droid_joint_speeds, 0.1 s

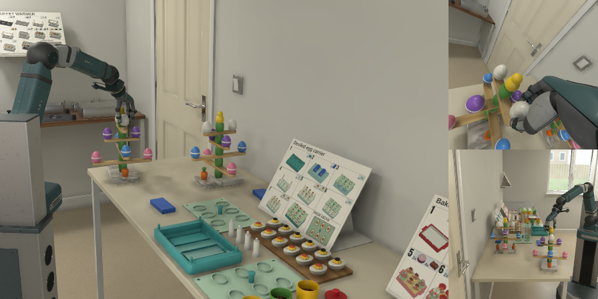R joints 23 15 96 31 8, 606 -216 276, 4 8 -100, 87 -50 0, 32, tips 15 22 124, 21 68 125, 4 69 125. Torso joints 576. Base. Camera -1482 -700 745, 96 2 -27, 3 -100 3

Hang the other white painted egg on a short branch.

[0.00, -0.02, 0.08, -0.06, 0.00, 0.82, 0.000, 0.000, 0.000, 0.000, 0.000, 0.000, 0.000, 0.000, 0.000, 0.000, 0.000, 0.000, 0.00]
